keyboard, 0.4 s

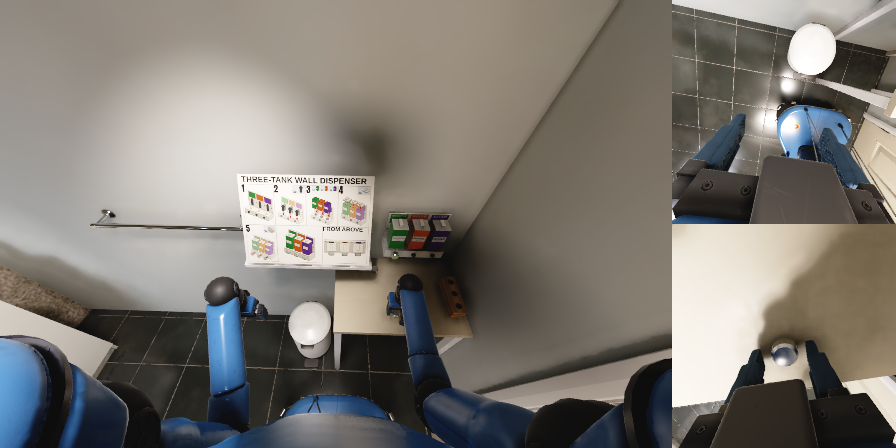R 243 902 349, 0 100 0, 100 0 -4, 54. L -289 759 282, 1 99 10, 100 0 -3, 94. Base. Camera 925, 0 74 68, 100 0 0

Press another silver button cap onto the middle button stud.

R> f9 x40
